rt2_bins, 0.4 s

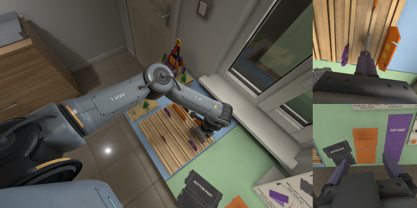R 370 -385 254, 0 0 -100, 0 -100 0, 94. L 517 25 81, 0 1 -100, 99 -15 0, 3. Base. Head 47 63. Camera 203 47 837, 31 34 -89, 74 -68 0

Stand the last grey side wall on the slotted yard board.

0 128 128 128 128 128 128 0 128 128 133 128 128 128 255 128 128 128 128 128
